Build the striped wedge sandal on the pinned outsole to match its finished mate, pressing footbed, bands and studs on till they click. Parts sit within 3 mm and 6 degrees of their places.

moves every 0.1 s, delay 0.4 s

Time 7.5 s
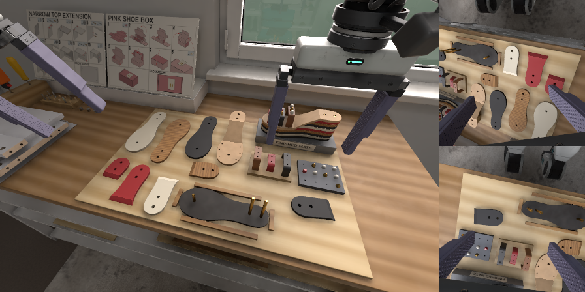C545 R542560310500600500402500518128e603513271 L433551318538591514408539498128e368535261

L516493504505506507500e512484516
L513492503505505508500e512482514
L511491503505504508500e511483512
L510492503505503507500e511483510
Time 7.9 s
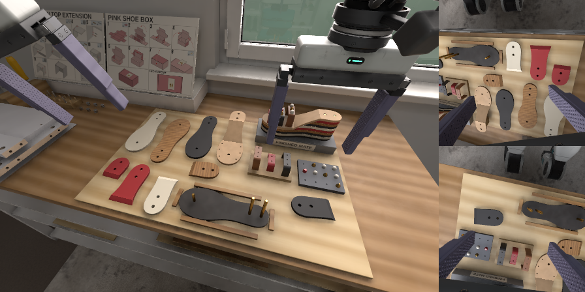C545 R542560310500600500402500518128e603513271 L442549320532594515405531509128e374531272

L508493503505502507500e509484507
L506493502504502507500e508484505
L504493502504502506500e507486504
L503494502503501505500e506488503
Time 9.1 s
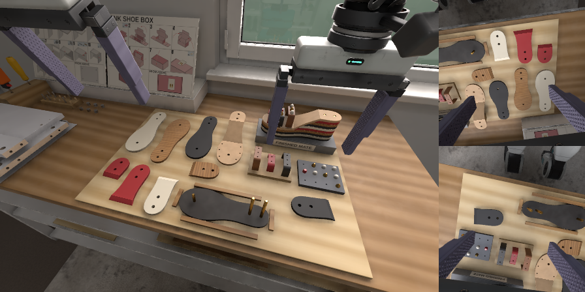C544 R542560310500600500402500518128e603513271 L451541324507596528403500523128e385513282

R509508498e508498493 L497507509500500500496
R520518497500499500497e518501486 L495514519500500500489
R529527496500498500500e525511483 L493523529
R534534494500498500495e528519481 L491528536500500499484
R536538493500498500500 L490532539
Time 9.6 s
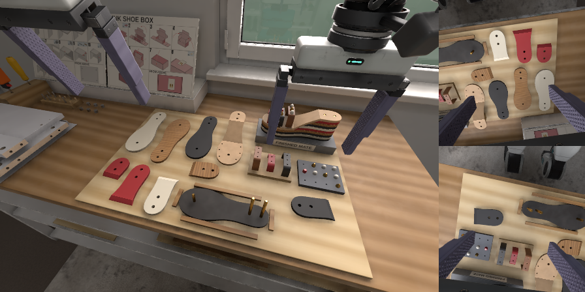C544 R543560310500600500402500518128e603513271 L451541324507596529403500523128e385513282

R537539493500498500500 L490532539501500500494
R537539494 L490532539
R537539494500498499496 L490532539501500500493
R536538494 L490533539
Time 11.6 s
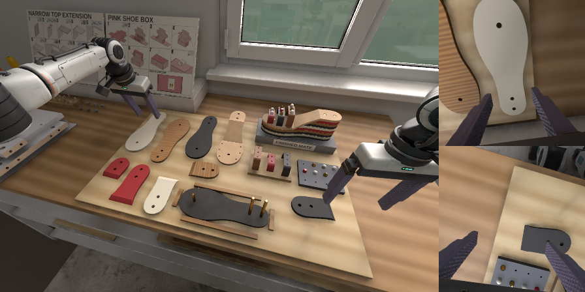C545 R582602303500600500401500512119e629533244 L432604397508596528403501524069e412538305

L502513501
L503518501
L503518501501500501500
L502517501
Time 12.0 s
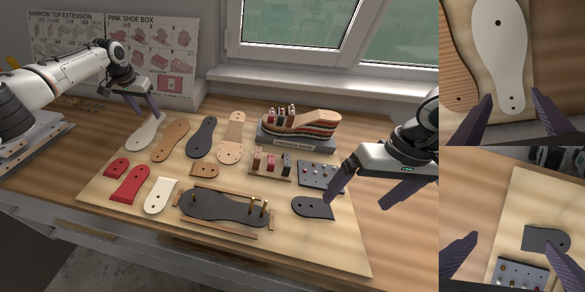C544 R582602303500600500401500512119e629533244 L432604398507596528403500524069e413538305

L501515500
L501508500
hold
L500500500
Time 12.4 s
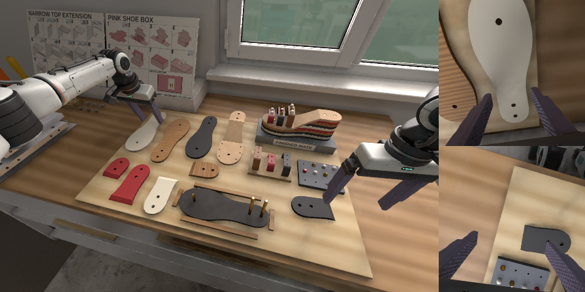C545 R582602303500600500401500512119e629533244 L433611399507595529403500524069e414542306

L500500500500500500460
L500500500500500500460
L500500500500500500460
hold
hold
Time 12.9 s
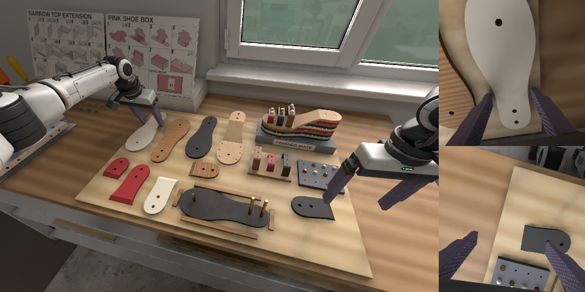C544 R582602303500600500401500512119e629533244 L433615399507595529403499524069e414544306

L500500500500500500490
L500499500500500500490
L500494500500500500490
L502489498e496490500
L510488488499506501500e489490498
L519489478498513501500e482493493
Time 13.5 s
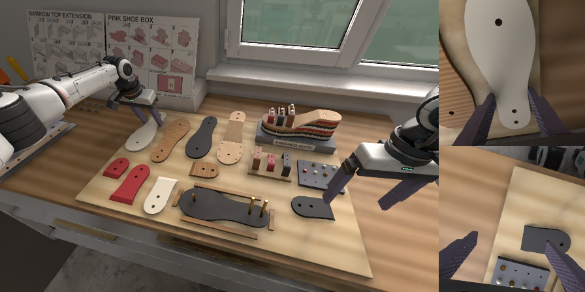C544 R582602303500600500401500512119e629533244 L433615399507595529403499524057e414544306

L525491471497516501500e482494493
L527491468497517502500
L528491467497518502500
L528491467497519501500
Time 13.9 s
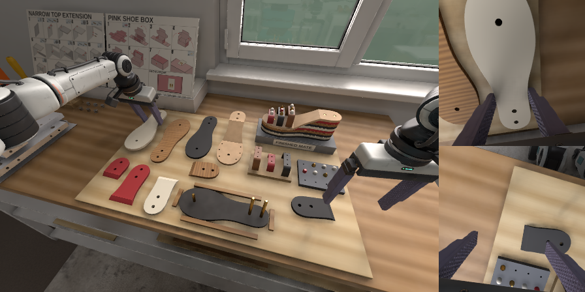C544 R582602303500600500401500512119e629533244 L435611397507596529404499527057e412541305

L529491467497518501500
L529491467497518501500
L529491467498518500500
L528492467498518500500e497494499
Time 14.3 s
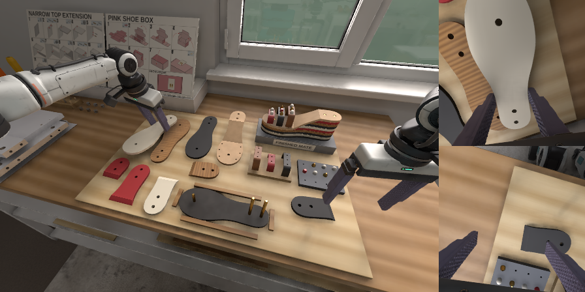C545 R582602303500600500401500512119e629533244 L446607384511597523414497550057e404538301

L528492467498519500500
L529492468498519500500
L529492468498518499500
L529491467499518499500
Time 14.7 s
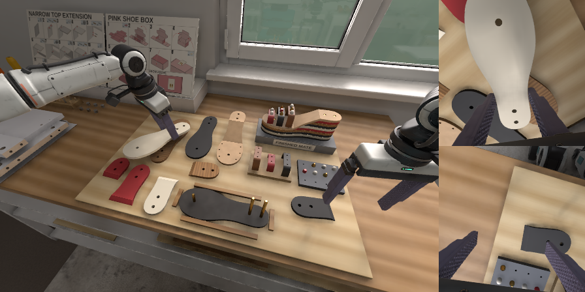C544 R582602303500600500401500512119e629533244 L459604369515597517431498572057e401537300

L529491467499518498500
L529492467499518498500
L528493468499518498500e506497503
L528492468500518498500e508494504
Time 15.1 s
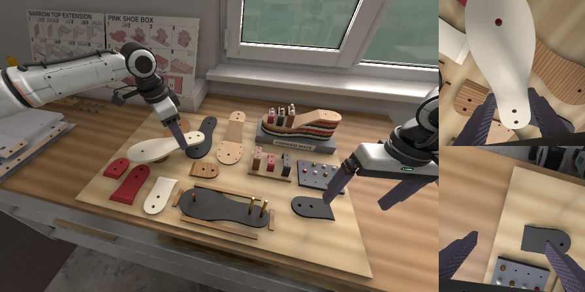C544 R582602303500600500401500512119e629533244 L471600355519598510453500588057e401536300

Re499496501 L528491467500518498500
L529492467500518497500
L529492468500518497500
L528493468500518497500
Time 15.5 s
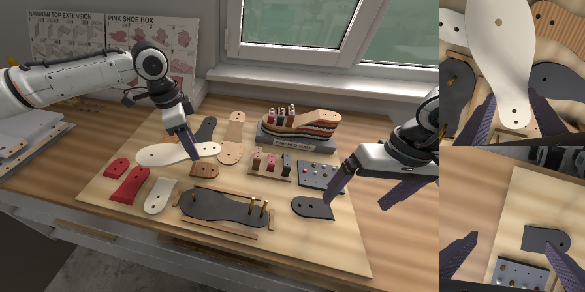C545 R582602303500600500401500512119e629533244 L482597343522597505476501597057e403535301

L523494473500515497500
L517497480500511497500
L510499489500506498500
hold
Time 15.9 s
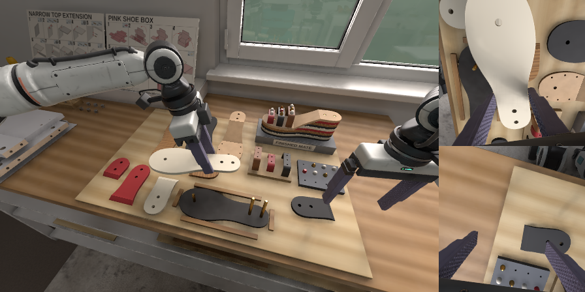C544 R582602303500600500401500512119e629532244 L496593327527596498506500600057e408534303

hold
hold
hold
hold
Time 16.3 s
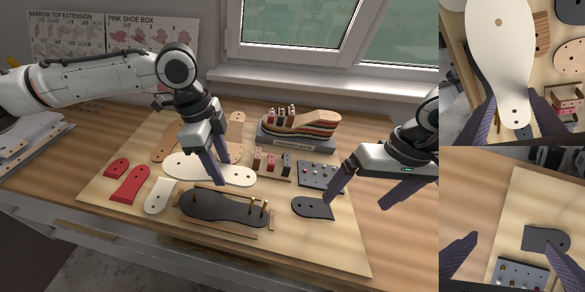C544 R582602303500600500401500512119e629532244 L504591318529595493523500597057e411534305

hold
L505500492
L511499483
L516499476500501501500
L517500474
L515500477
L511500483
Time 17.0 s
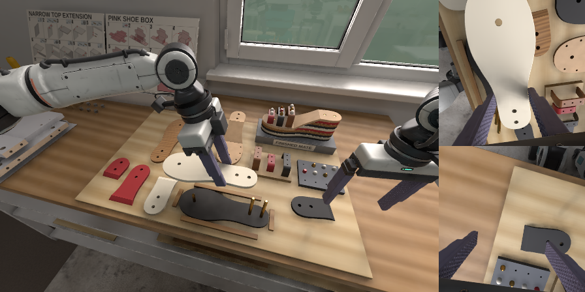C544 R582602303500600500401500512119e629532244 L504592318529595493523500597057e412534305

L506502491
L502505497
L500508500
L500509500
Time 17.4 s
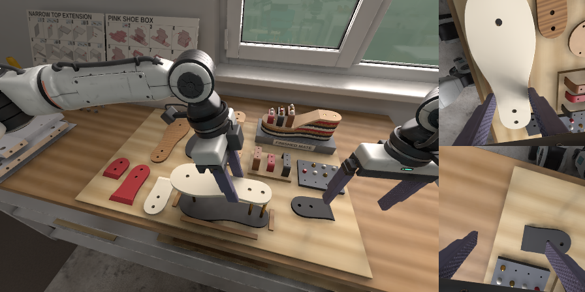C544 R582602303500600500401500512119e629532244 L511591306528596493524500597057e417534307

L500514500
L500519500e500505500
L500522500
L500520500
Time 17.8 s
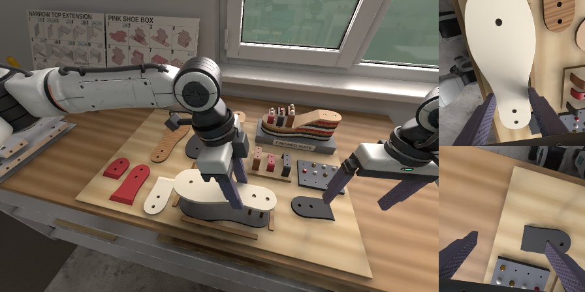C544 R582602303500600500401500512119e629532244 L513593304529596493524500597057e419535307

L500516500
L500512500
L500514500
L500517500
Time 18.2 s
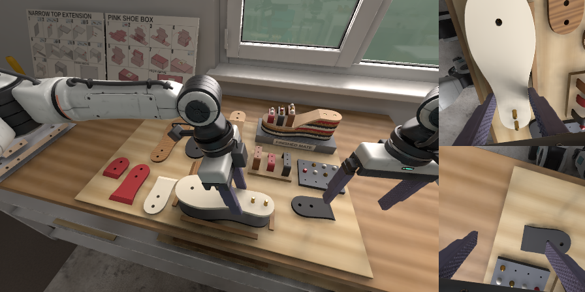C545 R582602303500600500401500512119e629532244 L513600304529596493524500597057e419537307

L500516500
L500514500
L500508500
L500503500
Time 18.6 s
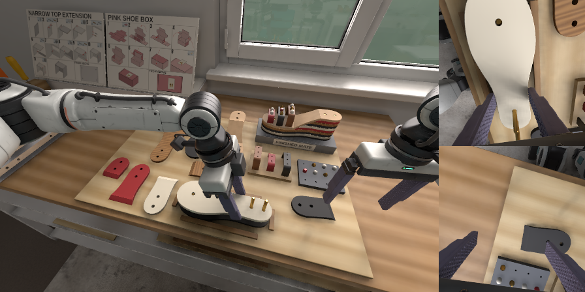C544 R582602303500600500401500512119e629532244 L513606304529596493524500597057e419541307

hold
hold
hold
L500501500499500500510
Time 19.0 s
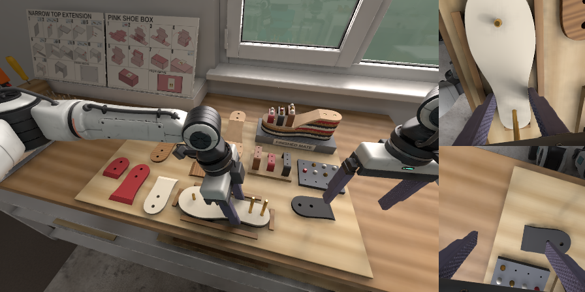C544 R582602303500600500401500512119e629532244 L513613304529596493524500597057e419544307

L500501500499500500508
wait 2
L500496500
L500491500
L498489507500496501500
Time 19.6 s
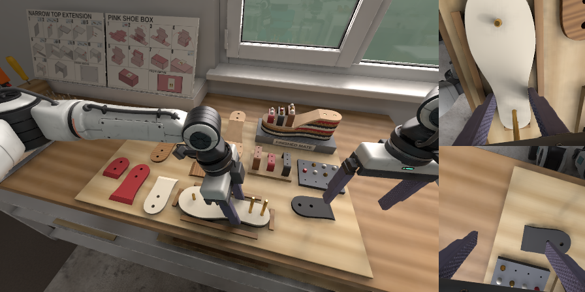C544 R582602303500600500401500512119e629532244 L513613304529596493524500597066e419544307

L494491520499490502500
L491494530499485503500
L490496534499483503500
L490497535499482503500e499493500
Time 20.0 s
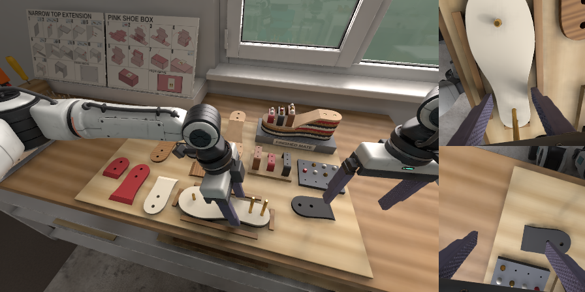C544 R582602303500600500401500512119e629532244 L513612304529595493524500597067e419543307

L490497536499482503500e502491501
L490497536500482503500
L491498535500482503500
L491497535500482503500
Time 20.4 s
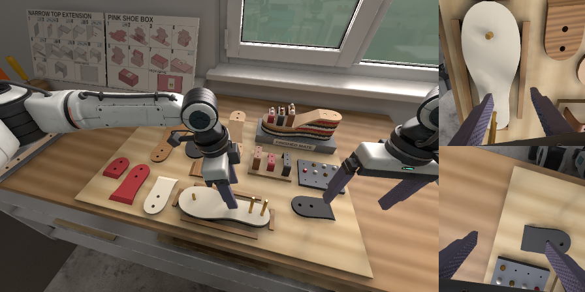C544 R582602303500600500401500512119e629532244 L510608315526596497504502600065e418541307

L490497535500482502500
L490497534501482501500
L491498532501483502500
L491498532501483502500
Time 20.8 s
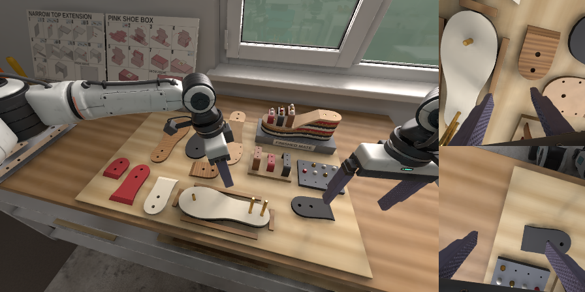C544 R582602303500600500401500512119e629532244 L505608331522597502477503597065e419539307

L491498533501483501500
L490497534501482500503
L490497534501482500500e511496503
L491497535502482501500e514495503
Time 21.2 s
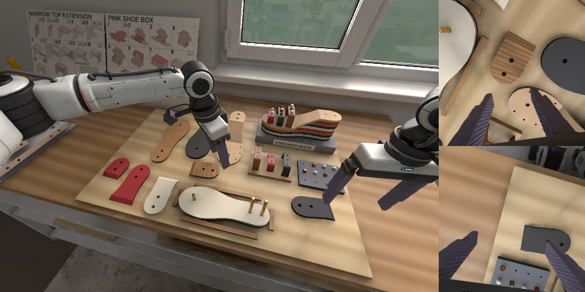C544 R582602303500600500401500512119e629532244 L501607345518598507452502588065e421538308

L491498535502482501500e514495502
L490498535502482500500
L490497535503482499500
L490498535503482499500
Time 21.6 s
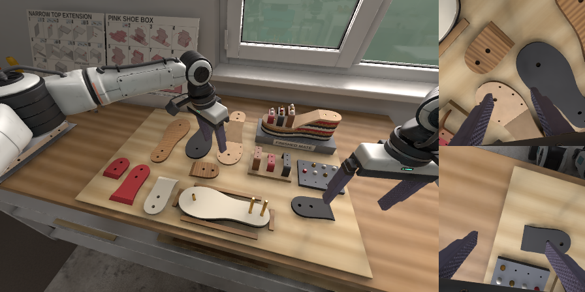C544 R582602303500600500401500512119e629532244 L497605360515598512430502572065e425537309

L490498535502482499500
L491499532502483499500
L493500528503486499500
L495500520503490500500
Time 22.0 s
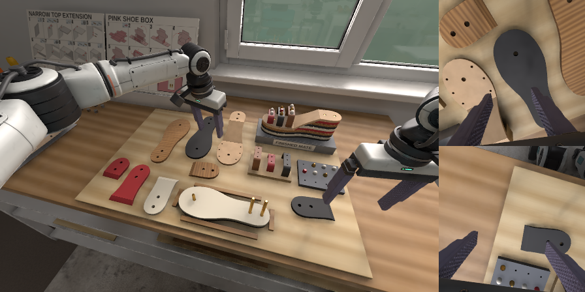C544 R582602303500600500401500512119e629532244 L493604375510598518414500550068e432536310

hold
L499500502
hold
hold
